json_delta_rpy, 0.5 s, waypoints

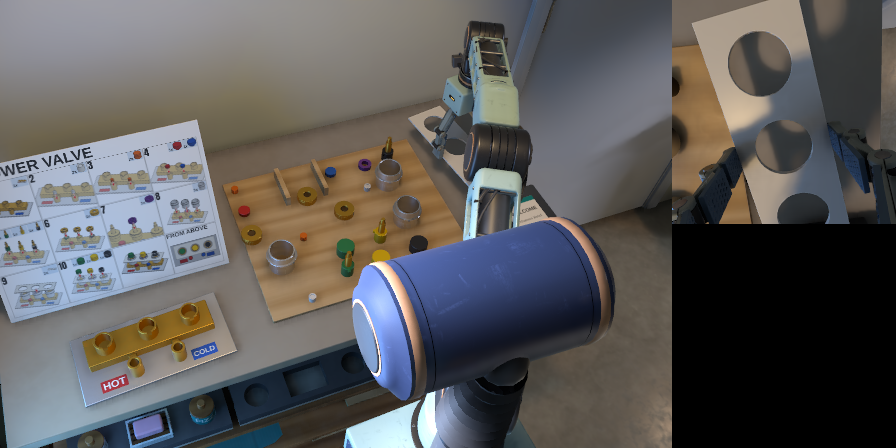R 622 -332 84, 0 0 -100, 13 -99 0, 89. Base. Camera -262 390 1193, 55 -27 -79, -39 -92 5

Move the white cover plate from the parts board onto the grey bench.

{"arm": {"position": {"x": -1.1, "y": -7.8, "z": -54.1}, "rotation": {"roll": -0.3, "pitch": 0.0, "yaw": -9.3}, "grip": 0.58}, "base": {"forward": 0.0, "left": -0.1, "turn_left": 0.0}}
